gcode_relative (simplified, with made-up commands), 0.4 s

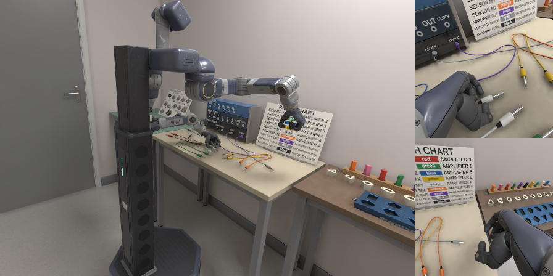R 419 -439 248, 10 42 -90, 80 -57 -17, 12, tips 17 28 106, 17 66 108, 7 44 74, -10 40 66, -21 39 59. L 419 21 5, -6 -40 -92, -99 14 0, 10, tips 18 -29 106, 18 -65 107, 6 -43 74, -10 -40 66, -22 -39 60. Base. Camera -511 -910 496, 65 70 -30, 74 -67 6

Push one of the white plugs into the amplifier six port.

T2 G91 G1 X-0.8 Y-2.5 Z-9.5 A0.0 B0.0 C0.0 S5.6
T2 M100 (thumb) 0.1 -2.9 -0.6
T2 M100 (index) 0.7 4.1 -0.5
